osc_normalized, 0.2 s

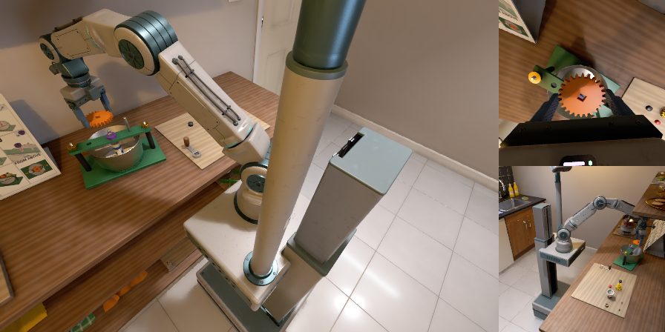R 645 209 196, 0 0 -100, 42 -91 0, 89. Base. Camera -166 336 678, 43 -52 -74, -72 -69 6

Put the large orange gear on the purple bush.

[-0.017, -0.001, -0.010, -0.003, -0.006, 0.000, -0.43, 0.000, 0.000, 0.000]
